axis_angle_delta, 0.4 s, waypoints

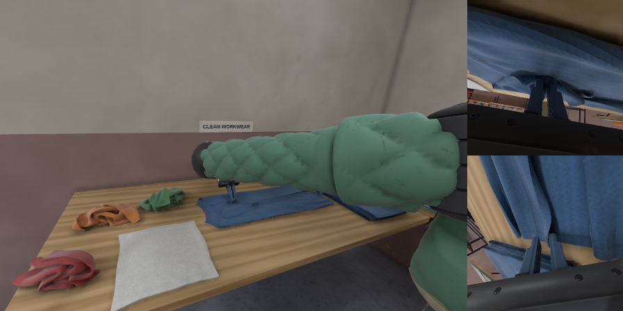R 788 -319 31, -57 0 -82, 82 0 -57, 15. L 856 186 30, -71 -1 -70, 0 -100 0, 9. Base. Camera 9 594 531, 87 -40 -28, -40 -91 7

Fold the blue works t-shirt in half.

right position: 1.9 0.0 2.2; rotation: -0.32 -0.72 -0.62 5.0; gripper: 3.2
left position: 2.5 0.1 2.0; rotation: 0.08 -0.99 -0.09 3.8; gripper: 3.3
base: 0.0 0.0 0.0
